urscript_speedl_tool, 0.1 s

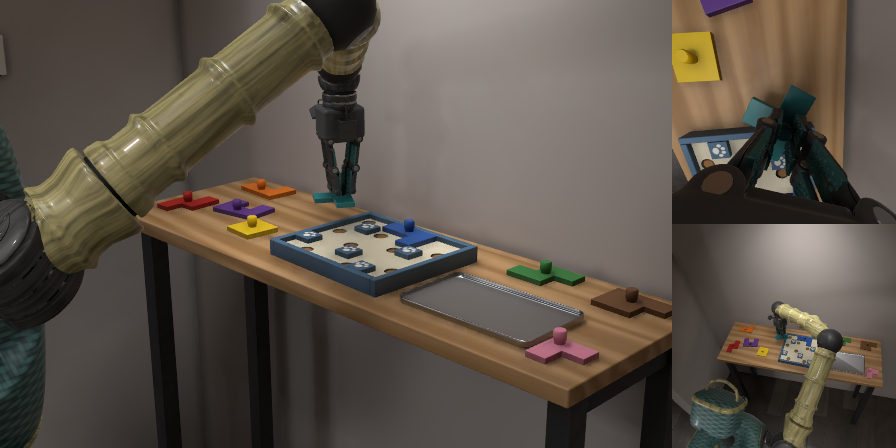R 3 505 1798, 1 100 1, 95 -1 32, 15. Base. Camera 597, 0 31 95, 100 1 0

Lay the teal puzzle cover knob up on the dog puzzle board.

speedl(in_tool([-0.241, 0.013, 0.002, -0.03, 0.00, 0.83]), a=5)
rq_move(231)
set_base([0.000, 0.000, 0.00])
